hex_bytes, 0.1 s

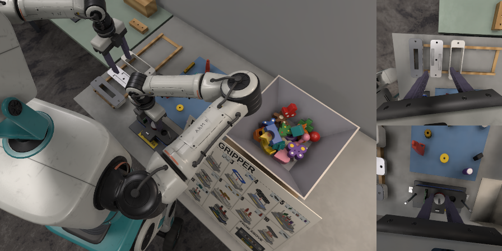R -181 837 402, 0 100 0, 74 0 -68, 35. L -317 768 643, 0 100 0, 53 0 85, 70. Base. Camera 900, -6 90 42, 100 7 0

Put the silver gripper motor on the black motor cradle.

800800800800800800A00800800800800800800741800800800
